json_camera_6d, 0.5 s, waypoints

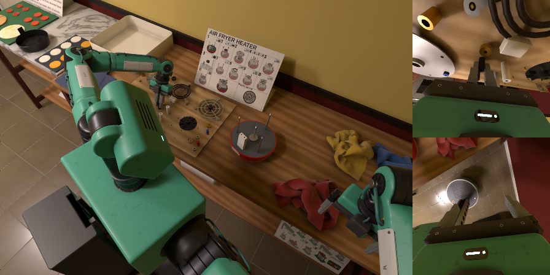R 318 206 596, -1 58 81, 67 61 -43, 110. L -242 -169 1345, -21 83 52, 87 40 -28, 15. Base. Camera 1887, 1 -58 -81
{"right": {"position": [0.318, 0.206, 0.596], "rotation": [0.743, -0.538, 0.398, 0.669, 0.609, -0.426], "gripper": 0.110}, "left": {"position": [-0.242, -0.169, 1.345], "rotation": [0.445, -0.390, 0.806, 0.869, 0.404, -0.284], "gripper": 0.015}, "base": [0.000, 0.000, 0.000]}

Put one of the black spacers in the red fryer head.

{"right": {"position": [0.318, 0.206, 0.596], "rotation": [0.743, -0.539, 0.397, 0.669, 0.609, -0.426], "gripper": 0.110}, "left": {"position": [-0.234, -0.187, 1.316], "rotation": [0.438, -0.393, 0.809, 0.874, 0.398, -0.280], "gripper": 0.000}, "base": [0.000, 0.000, 0.000]}
